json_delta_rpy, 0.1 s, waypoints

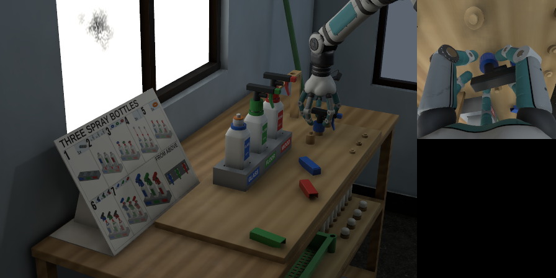R 593 -328 75, 0 -1 -100, -34 94 -1, 58, tips 0 -37 146, 36 -11 146, 22 30 147, -22 30 147, -35 -12 147. Base. Camera -51 1645 882, 43 -81 -40, -88 -47 1

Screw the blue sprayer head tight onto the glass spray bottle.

{"arm": {"position": {"x": -5.1, "y": -1.5, "z": -12.4}, "rotation": {"roll": -0.1, "pitch": -0.2, "yaw": 0.0}, "grip": 0.37, "thumb": {"thumb_x": 0.0, "thumb_y": -0.4, "thumb_z": -0.4}, "index": {"index_x": 0.1, "index_y": 0.1, "index_z": 0.1}, "middle": {"middle_x": 0.5, "middle_y": 0.5, "middle_z": 0.1}, "ring": {"ring_x": 0.2, "ring_y": -0.2, "ring_z": -1.0}, "little": {"little_x": -0.2, "little_y": 0.0, "little_z": 0.1}}, "base": {"forward": 0.0, "left": -0.3, "turn_left": 0.0}}
